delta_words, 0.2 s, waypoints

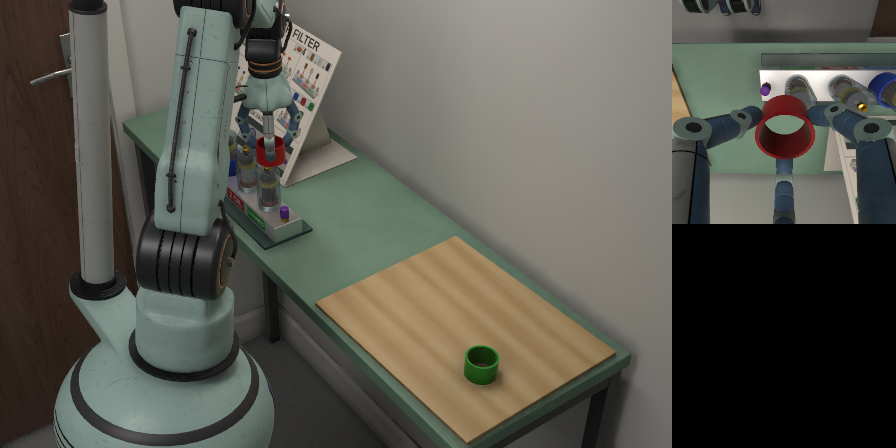R -131 949 1548, 1 100 -2, -7 2 100, 48, tips 0 -31 146, 28 17 146, -28 17 146. Base. Camera 1991, -1 59 81, 100 1 0

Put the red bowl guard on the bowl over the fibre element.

R left 30 down 1 away 46 tipaway 0 close 15t500510497i487492496m512492496 B500500500
